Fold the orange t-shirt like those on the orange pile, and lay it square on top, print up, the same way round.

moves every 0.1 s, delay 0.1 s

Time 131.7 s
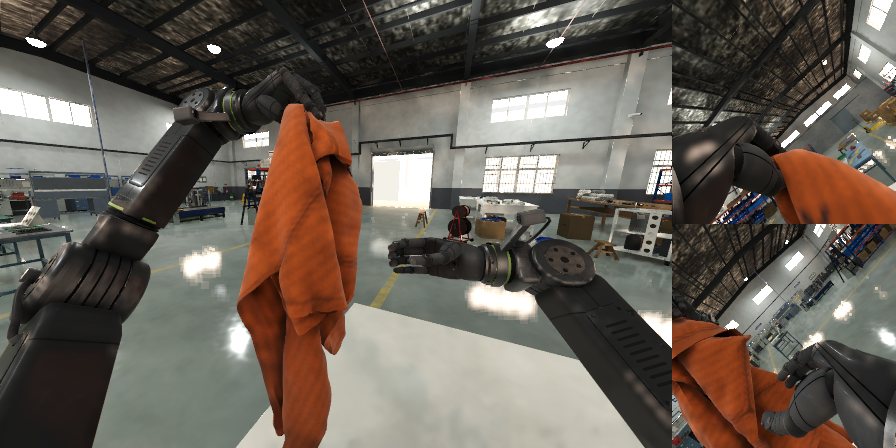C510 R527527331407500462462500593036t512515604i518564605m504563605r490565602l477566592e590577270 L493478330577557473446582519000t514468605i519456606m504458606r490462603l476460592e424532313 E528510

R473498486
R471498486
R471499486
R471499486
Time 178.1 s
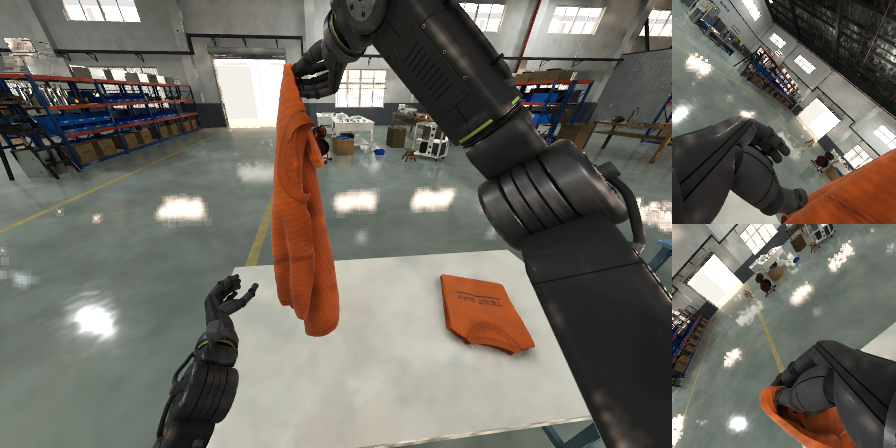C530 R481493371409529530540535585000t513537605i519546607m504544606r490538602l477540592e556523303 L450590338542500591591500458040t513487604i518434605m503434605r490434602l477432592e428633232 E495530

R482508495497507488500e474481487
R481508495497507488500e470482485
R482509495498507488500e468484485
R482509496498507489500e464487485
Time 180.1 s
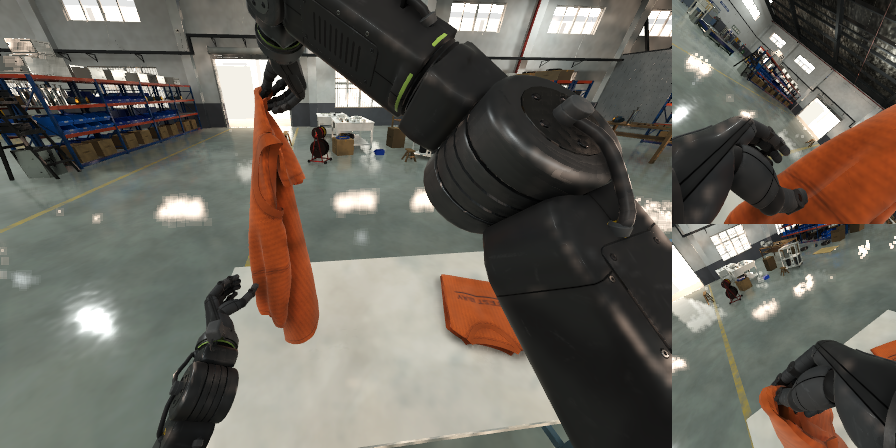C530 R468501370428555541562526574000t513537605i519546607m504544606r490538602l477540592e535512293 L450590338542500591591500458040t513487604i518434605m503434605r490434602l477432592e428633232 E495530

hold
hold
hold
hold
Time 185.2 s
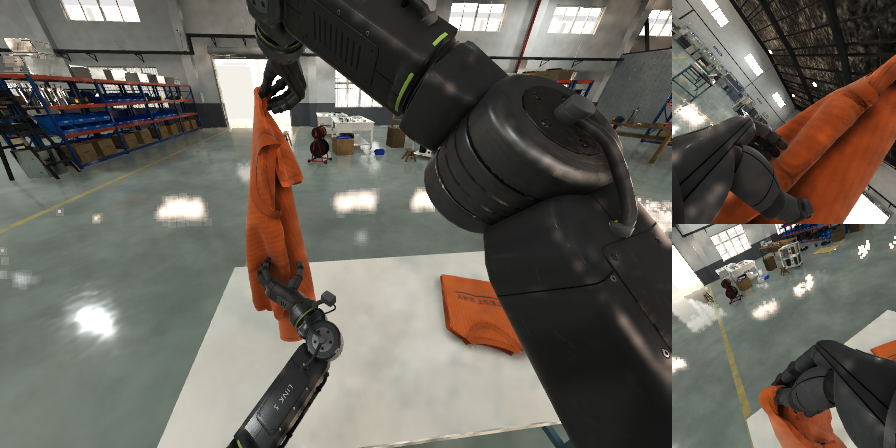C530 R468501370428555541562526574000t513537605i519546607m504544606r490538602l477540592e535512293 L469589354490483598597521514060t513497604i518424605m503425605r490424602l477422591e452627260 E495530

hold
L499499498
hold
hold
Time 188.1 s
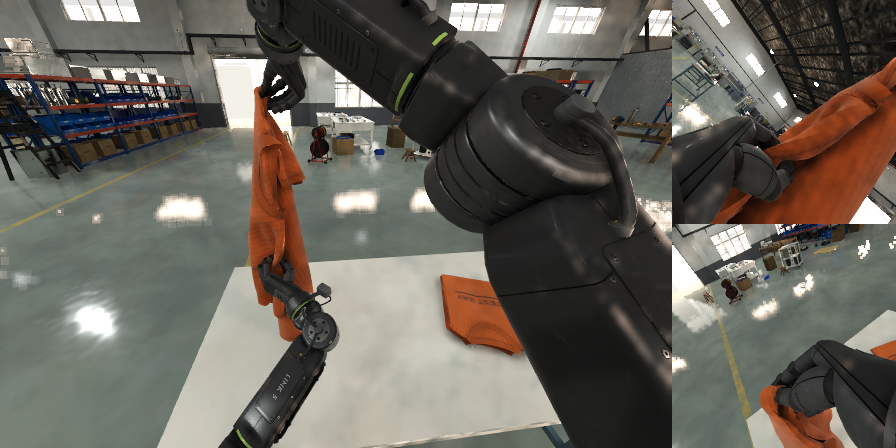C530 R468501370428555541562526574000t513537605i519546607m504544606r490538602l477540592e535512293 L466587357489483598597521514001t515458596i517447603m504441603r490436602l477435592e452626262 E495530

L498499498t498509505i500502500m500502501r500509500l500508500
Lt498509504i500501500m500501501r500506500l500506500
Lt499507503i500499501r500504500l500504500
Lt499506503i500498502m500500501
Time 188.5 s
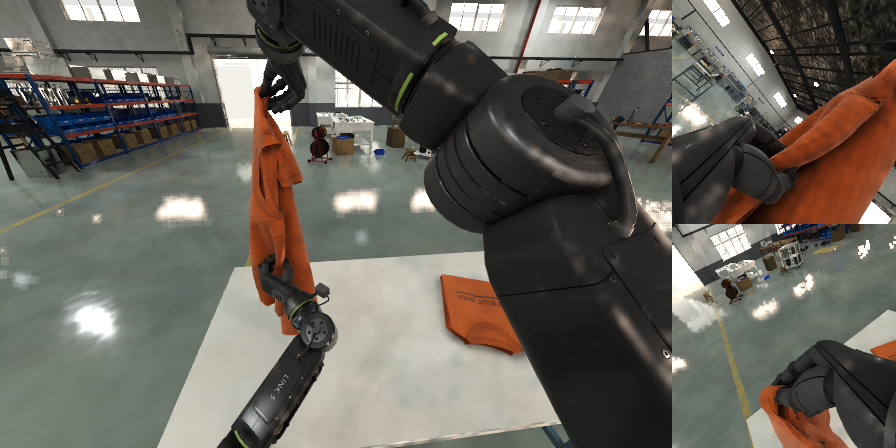C530 R468501370428555541562526574000t513537605i519546607m504544606r490538602l477540592e535512293 L465587357489483598597521514007t513466601i517449603m504445604r490447602l477445592e451626262 E495530

Lt500505502r500502500
Lr500502500l500502500
Lm500501500r500502500
Lt500501501
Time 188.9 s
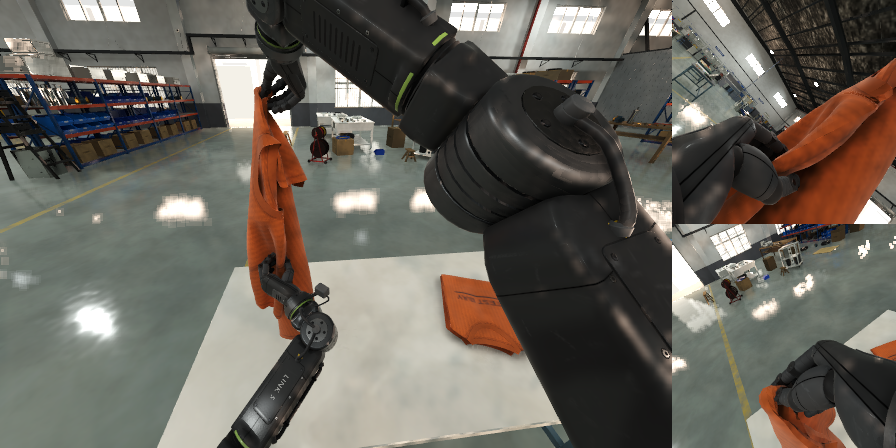C530 R468501370428555541562526574000t513537605i519546607m504544606r490538602l477540592e535512293 L465587357489483598597521514013t513472603i517447605m504445605r490450602l476448592e451626262 E495530

Lt500501501
Ll500501500
Lm500501500r500501500
Ll500501500
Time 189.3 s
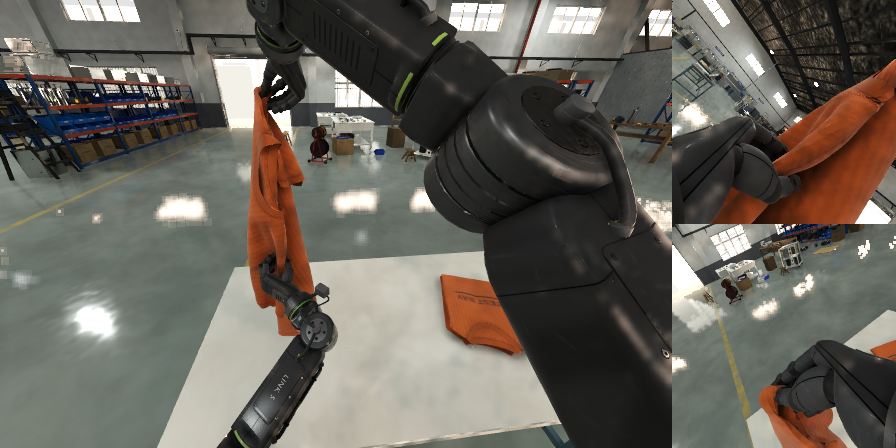C530 R468501370428555541562526574000t513537605i519546607m504544606r490538602l477540592e535512293 L465587357489483598597521514014t513473604i517447605m504446605r490451602l476449592e451626262 E495530

Lr500501500
Ll501501500
Lr500501500
hold
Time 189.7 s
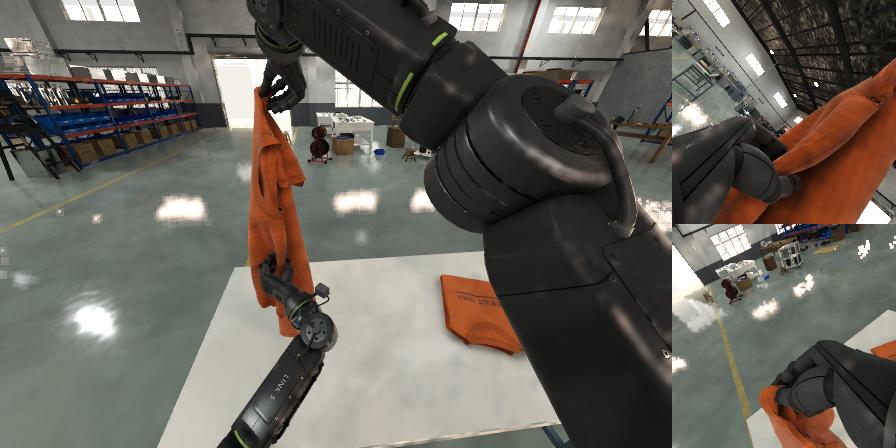C530 R468501370428555541562526574000t513537605i519546607m504544606r490538602l477540592e535512293 L465587357489483598597521514014t513473604i517447605m504447605r490452602l477450592e451626262 E495530

hold
hold
hold
hold
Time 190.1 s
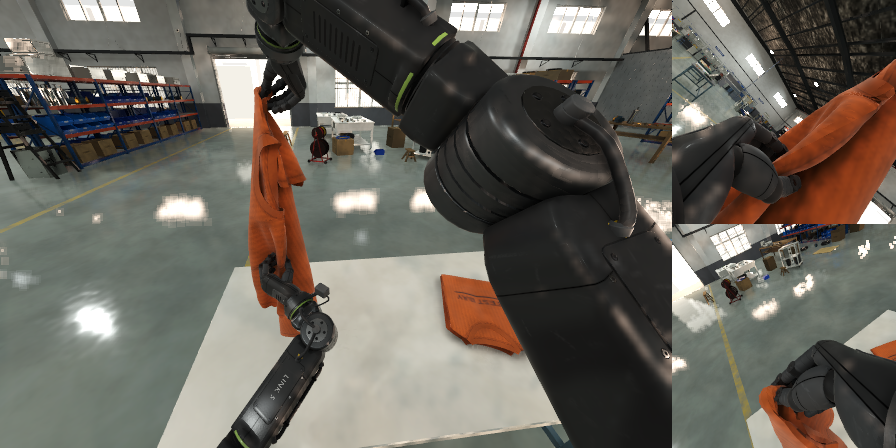C530 R468501370428555541562526574000t513537605i519546607m504544606r490538602l477540592e535512293 L465587357489483598597521514014t513473604i517447605m504447605r490452602l477451592e451626262 E495530

hold
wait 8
Lt500499500i501501500m500501500
Lt501489496i500506498m500503499
Lt502476490i500513495m500507498
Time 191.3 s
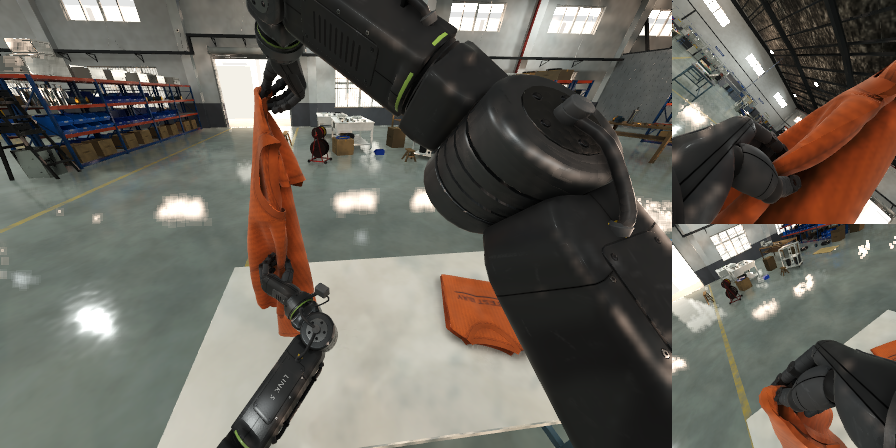C530 R468501370428555541562526574000t513537605i519546607m504544606r490538602l477540592e535512293 L465587357489483598597521514013t513473604i517447605m504447605r490452602l477451592e451626262 E495530

Lt504467481i499518492m500510496
Lt504474484i499515493
Lt504475484i499517493m500507497r500501500l500501500
Lt505475484m501507497r500502500l500502500
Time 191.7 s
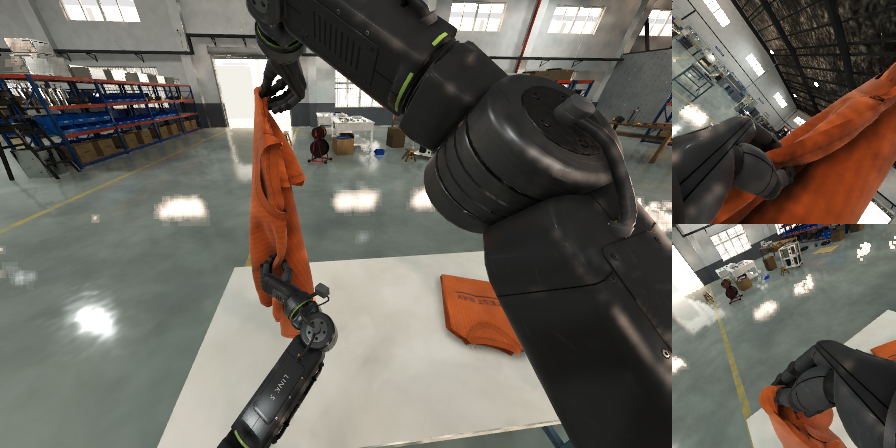C530 R468501370428555541562526574000t513537605i519546607m504544606r490538602l477540592e535512293 L465587357489483598597521514000t512462601i516451604m503452603r490452602l477451592e451626262 E495530

Lt506475484i502518492m501508497
Lt506474484i502519492r500502500l500502500
hold
Lt504475484m501509496r500502500l500502500
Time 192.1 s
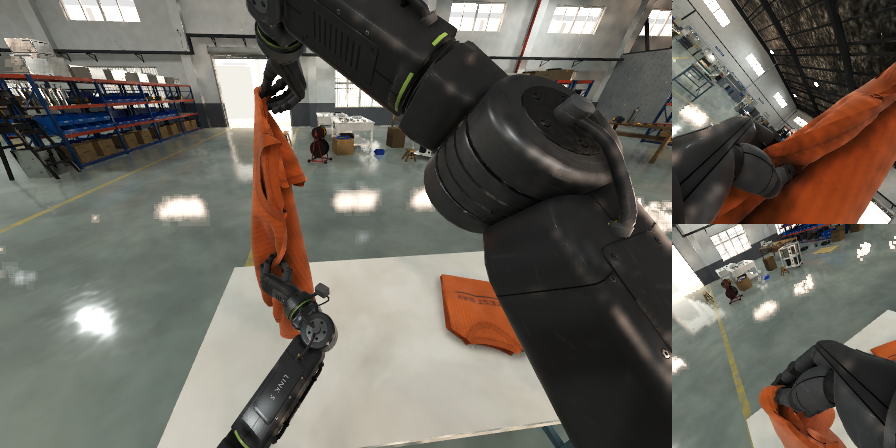C530 R468501370428555541562526574000t513537605i519546607m504544606r490538602l477540592e535512293 L465587357489483598597521514000t514460600i521452604m503452604r490454602l477453592e451626262 E495530

Lm501510496
hold
Ll500501500
Lt504475484i494517492r500501500
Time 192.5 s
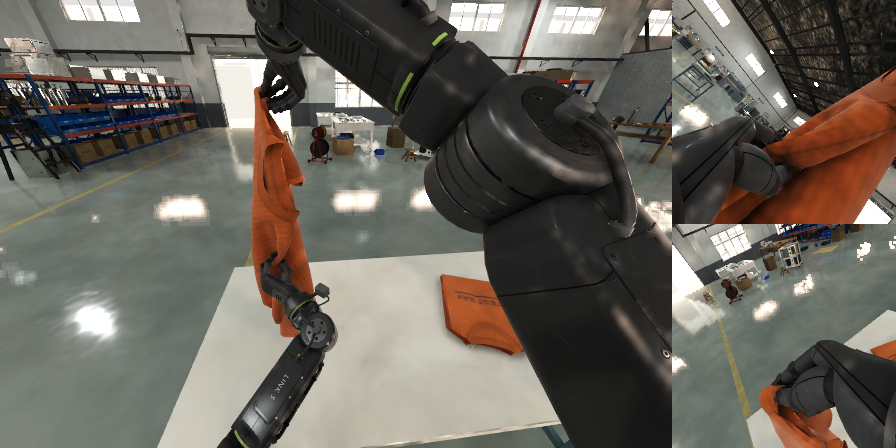C530 R468501370428555541562526574000t513537605i519546607m504544606r490538602l477540592e535512293 L465587357489483598597521514000t514459600i522453604m504451605r490456602l477454592e451626262 E495530

hold
hold
Lt504475483i494518491m500512495l500501500
Lr500501500
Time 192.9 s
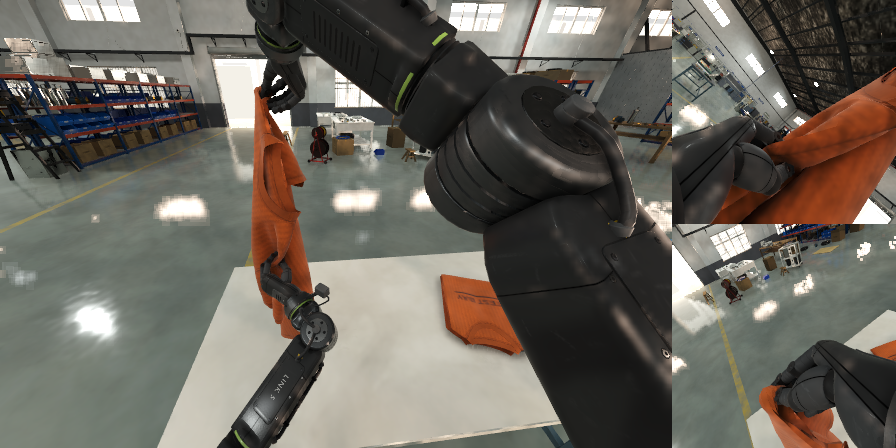C530 R468501370428555541562526574000t513537605i519546607m504544606r490538602l477540592e535512293 L465587357489483598597521514000t514459601i522453605m504451605r490457603l477455592e451626262 E495530

hold
Li495519491
Lt505474483
hold
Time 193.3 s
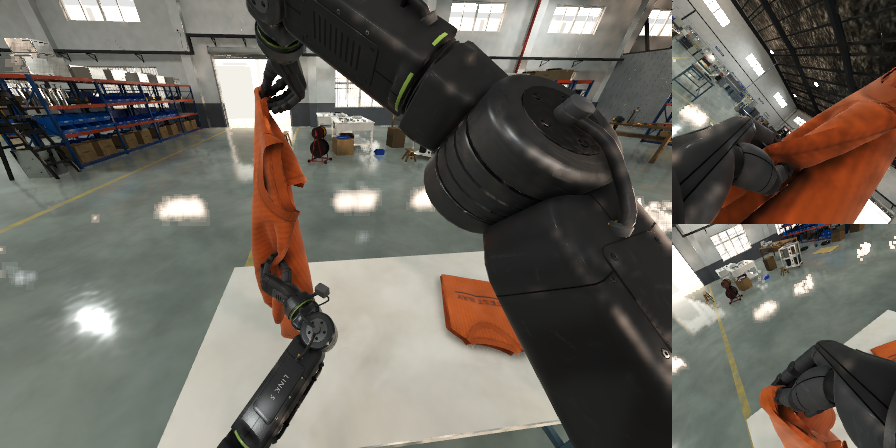C530 R468501370428555541562526574000t513537605i519546607m504544606r490538602l477540592e535512293 L465587357489483598597521514000t513459601i521453605m503451605r490458603l477456592e451626262 E495530

hold
Lt505474482i496520490l500501500
hold
Lr500501500
hold
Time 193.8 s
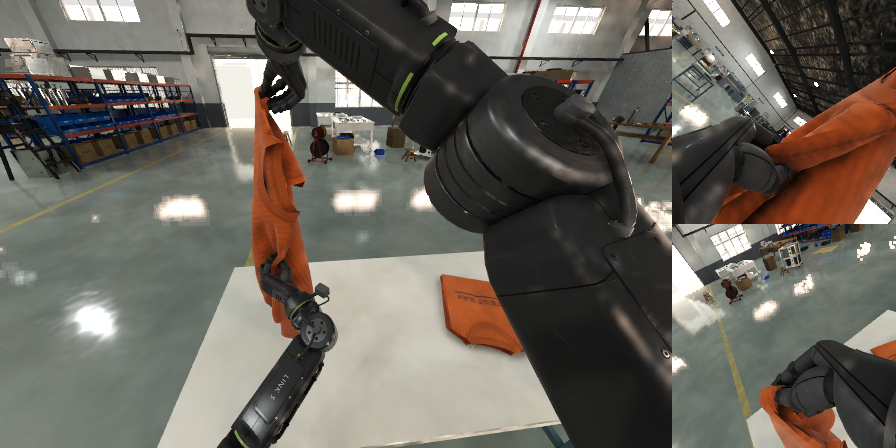C530 R468501370428555541562526574000t513537605i519546607m504544606r490538602l477540592e535512293 L465587357489483598597521514000t511458601i518452605m503451606r490458603l477457592e451626262 E495530

Lm501513494
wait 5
R507499496502497499500 L492495500496504502500e494503495
R513500494504494498500e530496504 L485490500492509504500
R518501493506491497500e540493503 L480487500490513505500
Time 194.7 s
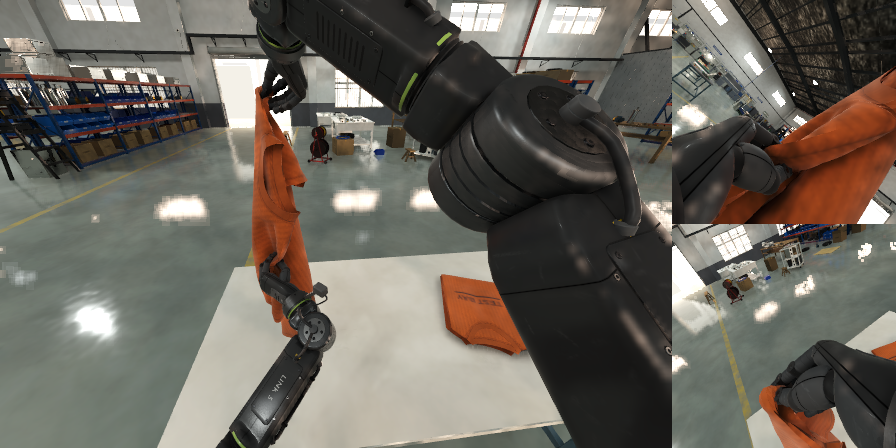C530 R469501369427555541561524576000t513537605i519546607m504544606r490538602l477540592e536511293 L464587357492485599597522511000t511458601i518452605m502451606r490458603l477457592e451626261 E495530

R520502492506491496500e540493500 L480485500490514506500
R520501492506490496500e536497501 L480485500490515506500e462497498
R519501492506490496500e533501502 L480485501490515506500e459493501
R518501493505490496500e531504503 L479485501490515506500
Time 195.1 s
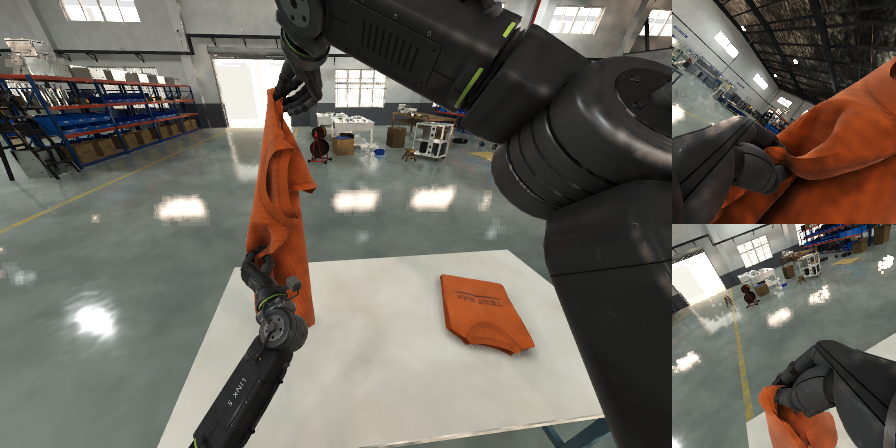C530 R475501367425555537553516584000t513537605i519546607m504544606r490538602l477540592e550509294 L457582358510498600595529491000t511458601i518452605m502451606r490459603l477457592e440628259 E495530

R518502494505490496500e530505502 L479485502490514506500
R518501494506490497500 L479485502490514506500
R519501493506491497500 L480484501490514506500
R520501493506491497500 L481483500489515506500
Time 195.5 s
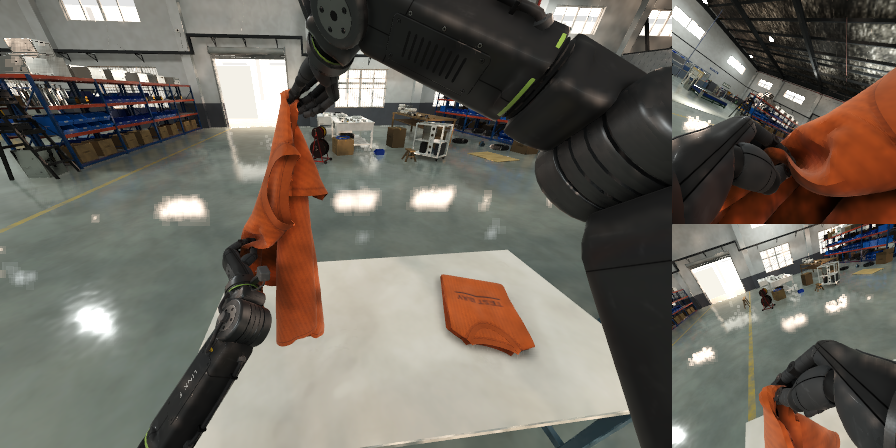C530 R481502366424556532543507590000t513537605i519546607m504544606r490538602l477540592e562510294 L450578359527512596590533471000t511458601i518452605m502451606r490459603l477457592e426624259 E495530

R521501493506491496500e525513504 L483481500490515507500
R523501495507491494500e525513503 L486478499491515508500
R525501496508491493500e526512501 L488474499494514509500
R527501498509491493500e527511498 L491470497495514510500
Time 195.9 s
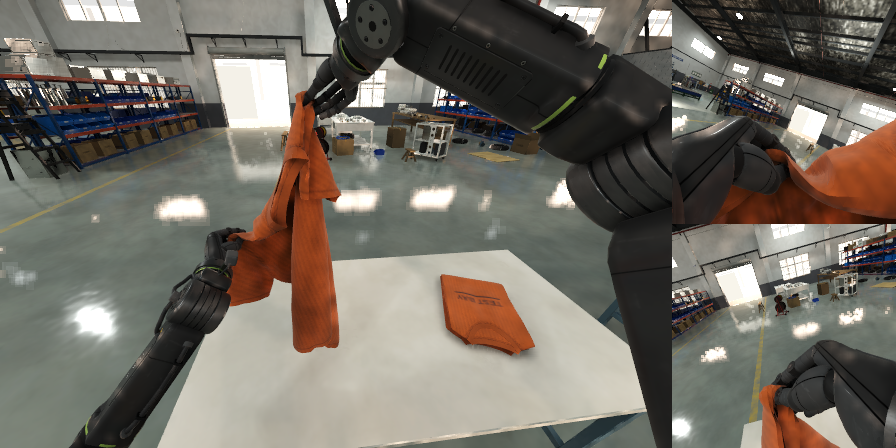C530 R489503364424558528533497594000t513537605i519546607m504544606r490538602l477540592e571514295 L445572360541526587580536452000t511458601i518452605m502451606r490459603l477457592e410615261 E495530

R528501497510491493500 L493468496496514511500
R529501497510491492500 L494467495496514511500
R529502497510491492500 L494467496496514511500
R529502498510491492500 L494467496496514510500
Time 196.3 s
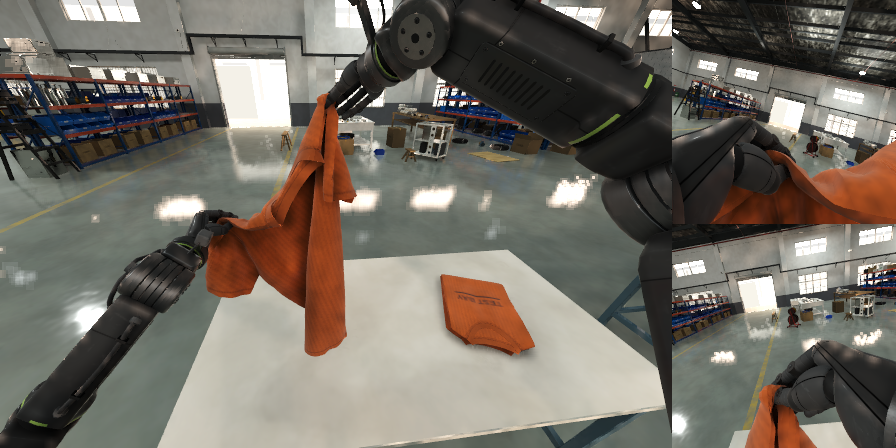C530 R498504364426562527522483596000t513537605i519546607m504544606r490538602l477540592e581517294 L443561359551536578565542437000t511458601i518452605m502451606r490459603l477457592e397602262 E495530

R529502498510491492500 L494466497496514510500
R529502498510492492500 L495465496496514511500
R529504497510492492500 L496463496496514511500e483458504
R529505496510494493500 L499460494498512511500e489461507
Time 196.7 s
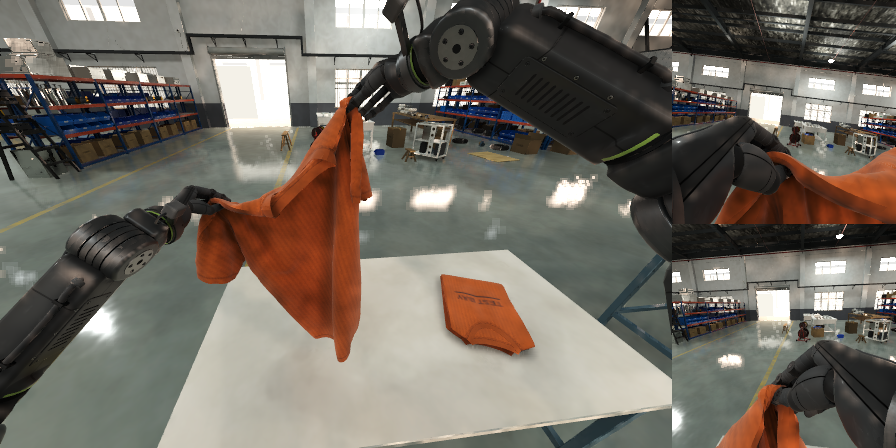C530 R508505364430565528509470595000t513537605i519546607m504544606r490538602l477540592e590522292 L441550357558547566548546425000t511458601i518452605m502451606r490459603l477457592e389588263 E495530

R530507494510495494500 L502457494500510512500
R530509494510497494500 L505454493501509513500
R530510493510497494500e524513486 L507452493501509513500
R530510493510498494500 L508452493501508513500
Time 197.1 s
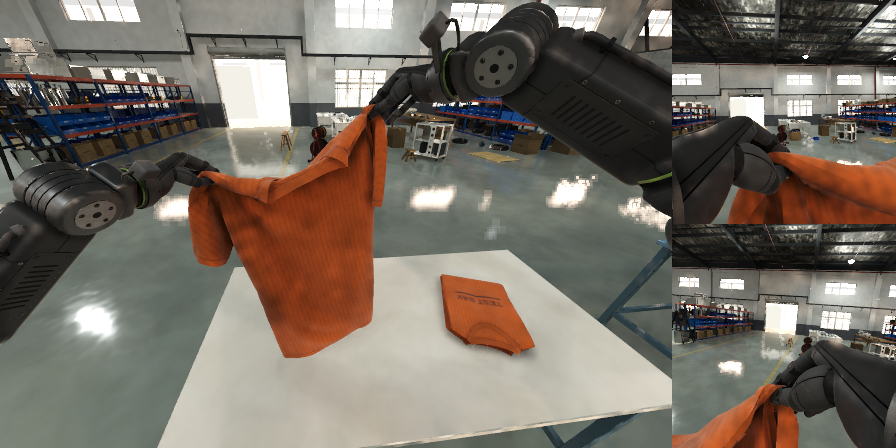C530 R519508363433567533502457590000t513537605i519546607m504544606r490538602l477540592e599528289 L442536356558556559531551420000t511458601i518452605m502451606r490459603l477457592e386575267 E495530

R530510493510497494500 L508452492502508513500
R529511493511497494500 L508451492502508513500
R527511493510498494500 L507454492502508512500
R519507495507499495500 L505468494501505508500
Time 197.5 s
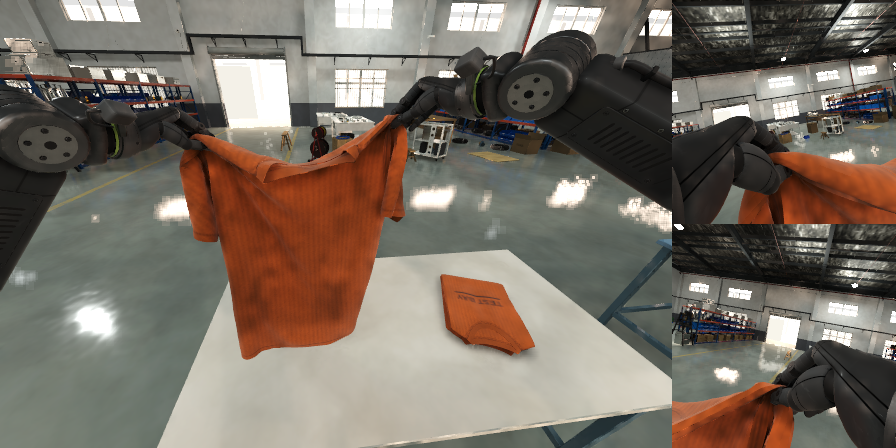C530 R529512361437567539495446584000t513537605i519546607m504544606r490538602l477540592e608533283 L444519353554565554514556418000t511458601i518452605m502451606r490459603l477457592e389563274 E495530

L503484496
R502500498501499499500
hold
hold
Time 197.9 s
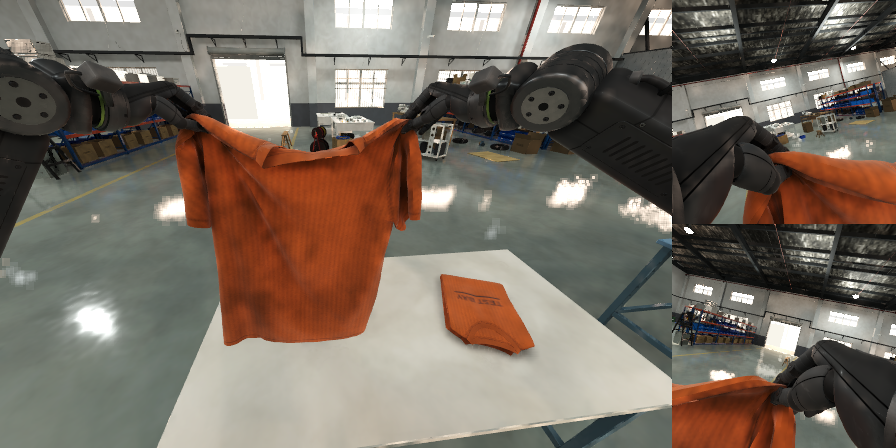C530 R533513361439567542493442581000t513537605i519546607m504544606r490538602l477540592e611535280 L445513353552567552508557418000t511458601i518452605m502451606r490459603l477457592e391557277 E495530

hold
hold
hold
hold
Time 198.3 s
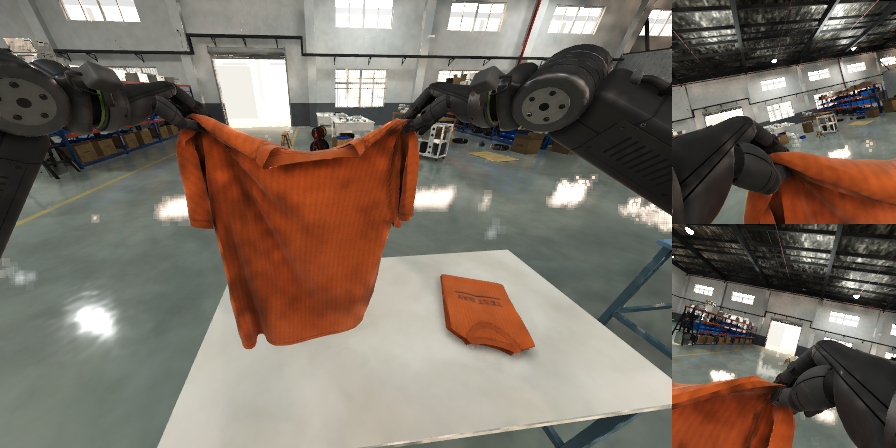C530 R533513360439567542493443582000t513537605i519546607m504544606r490538602l477540592e611536280 L445513353552567552508557418000t511458601i518452605m502451606r490459603l477457592e392557277 E495530

hold
L499499498
hold
hold
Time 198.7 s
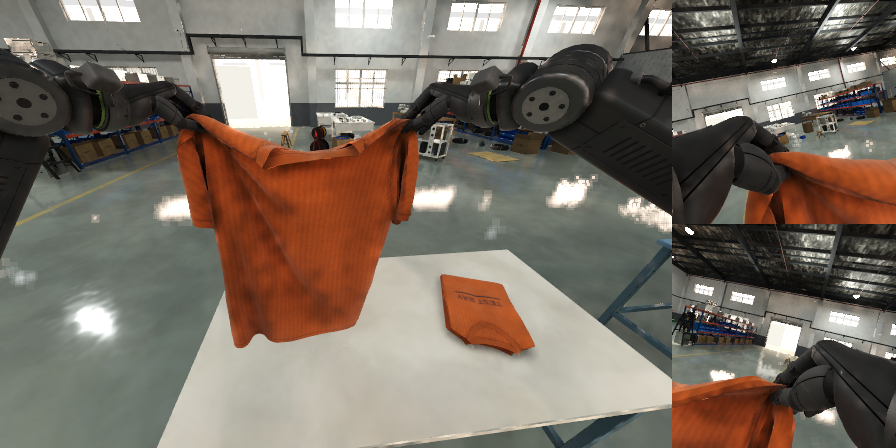C530 R533513361439567542493443582000t513537605i519546607m504544606r490538602l477540592e611536280 L445513353552567552509557418000t511458601i518452605m502451606r490459603l477457592e392557277 E495530

hold
hold
hold
hold
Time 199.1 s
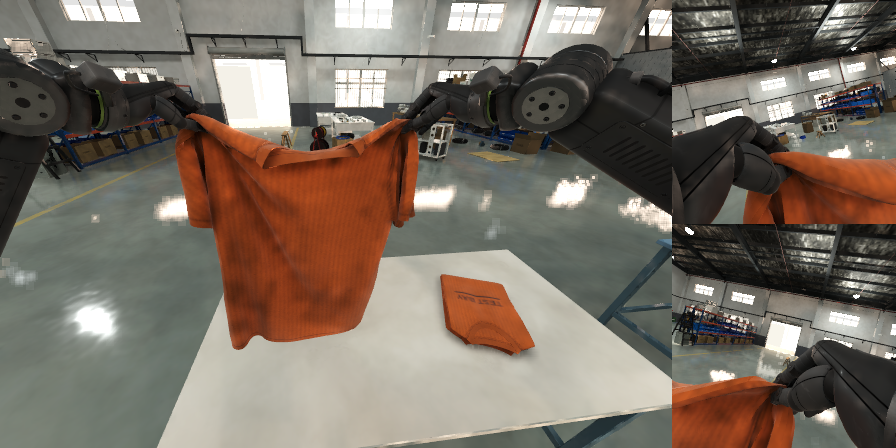C530 R533513361439567542493443582000t513537605i519546607m504544606r490538602l477540592e611536280 L445513353552567552509557418000t511458601i518452605m502451606r490459603l477457592e392557277 E495530

hold
hold
hold
hold
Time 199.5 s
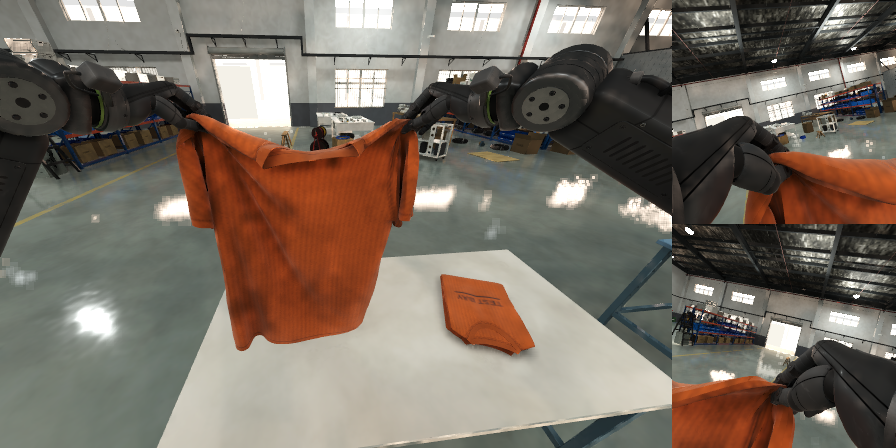C530 R533513361439567542493443582000t513537605i519546607m504544606r490538602l477540592e611536280 L445513353552567552509557418000t511458601i518452605m502451606r490459603l477457592e392557277 E495530

hold
hold
hold
hold
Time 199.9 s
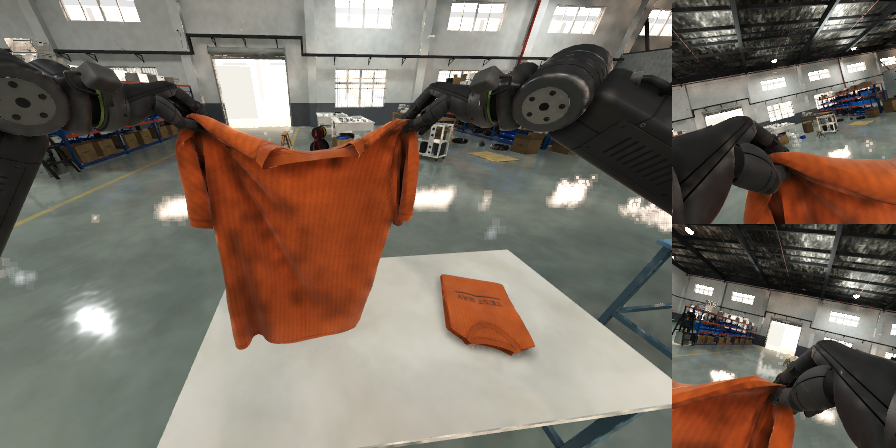C530 R533513361439567542493443582000t513537605i519546607m504544606r490538602l477540592e611536280 L445513353552567552509557418000t511458601i518452605m502451606r490459603l477457592e392557277 E495530

hold
hold
hold
hold
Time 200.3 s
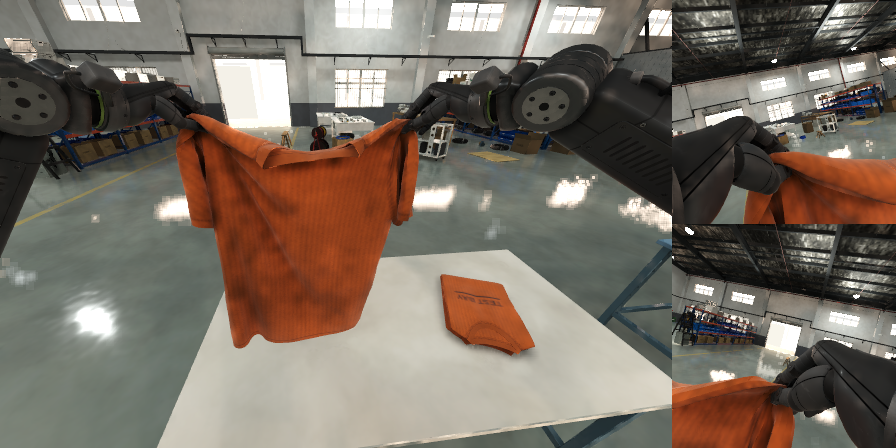C530 R533513361439567542493443582000t513537605i519546607m504544606r490538602l477540592e611536280 L445513353552567552509557418000t511458601i518452605m502451606r490459603l477457592e392557277 E495530

hold
hold
hold
hold
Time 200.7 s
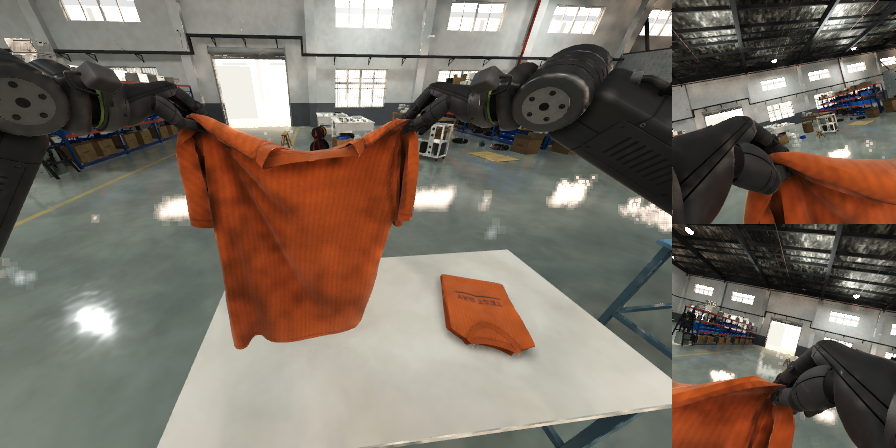C530 R533513361439567542493443582000t513537605i519546607m504544606r490538602l477540592e611536280 L445513353552567552509557418000t511458601i518452605m502451606r490459603l477457592e392557277 E495530

hold
hold
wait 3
R502498498499501499500 L498502498499500501500
R504498498498501498500 L496505498498499502500
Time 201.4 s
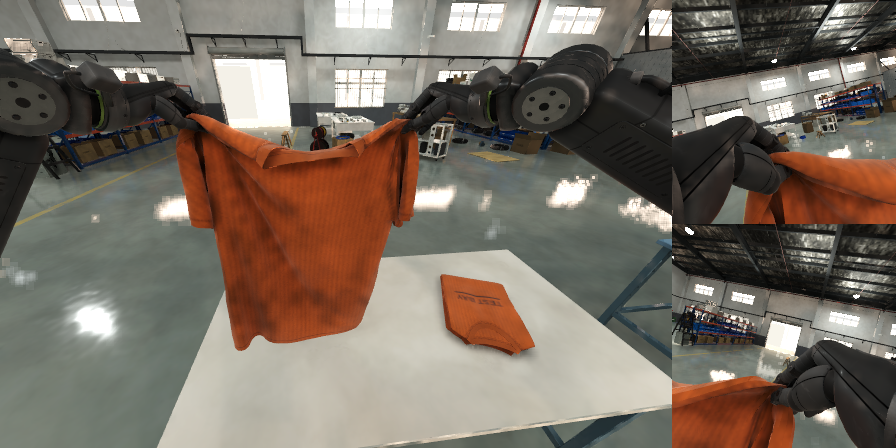C530 R533513361439567542493443582000t513537605i519546607m504544606r490538602l477540592e611536280 L445513353552567552508557418000t511458601i518452605m502451606r490459603l477457592e392557277 E495530

R505497499497502497500 L495507498497499503500
R505497499497502497500 L494507498497499503500
R505496499497502496500 L494507498496499503500e496495495
R505496499497502496500 L494508498496498503500e495494494
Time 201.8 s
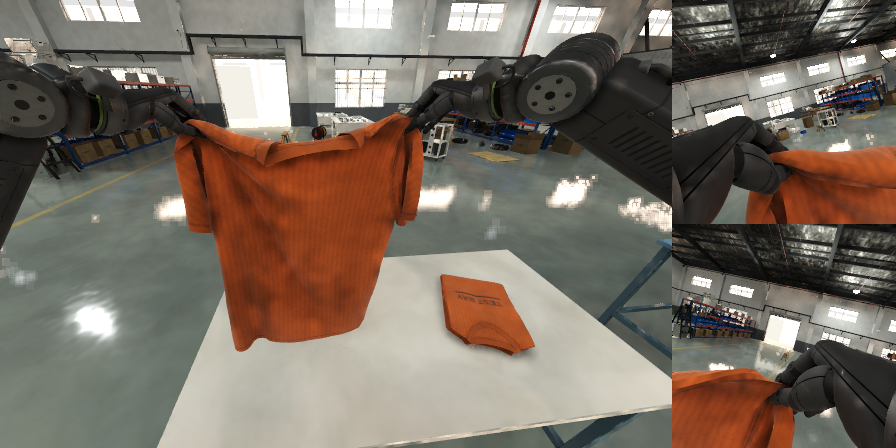C530 R535513361442571540493446584000t513537605i519546607m504544606r490538602l477540592e611534280 L443516352550571550508554416000t511458601i518452605m502451606r490459603l477457592e391557276 E495530

R505496499496502496500 L494507498496498503500e496493495
R504497499 L495507498497499503500e496496495
R503498499498501498500 L496504498498499502500e497496496
L498502498
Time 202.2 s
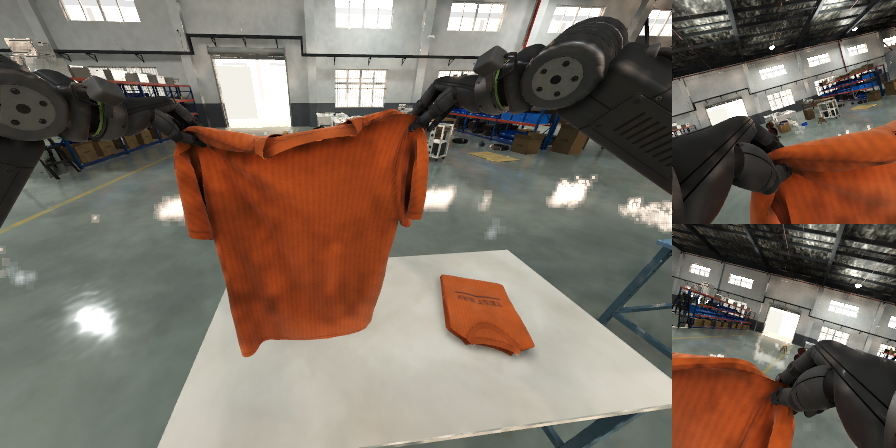C530 R536512361446574539492450586000t513537605i519546607m504544606r490538602l477540592e610533281 L441519352546574548507551414000t511458601i518452605m502451606r490459603l477457592e389555274 E495530

R501499498
hold
hold
hold
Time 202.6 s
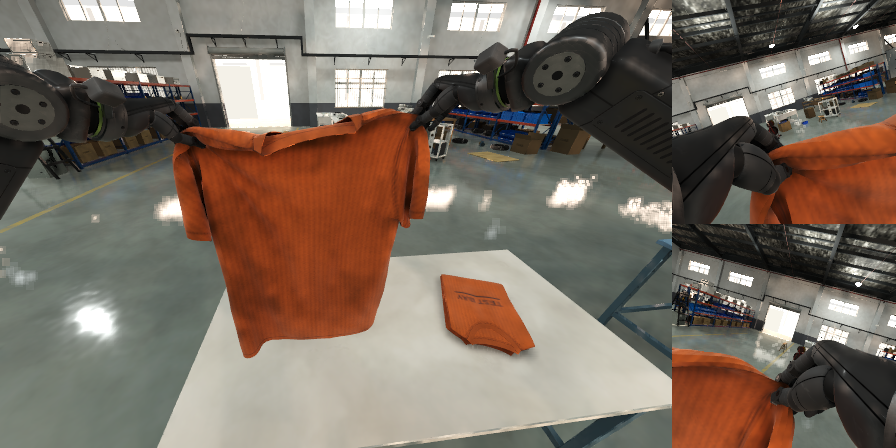C530 R537512361446575538492450586000t513537605i519546607m504544606r490538602l477540592e609532281 L441519352546575548508550414000t511458601i518452605m502451606r490459603l477457592e388554273 E495530

hold
R500499499
hold
hold
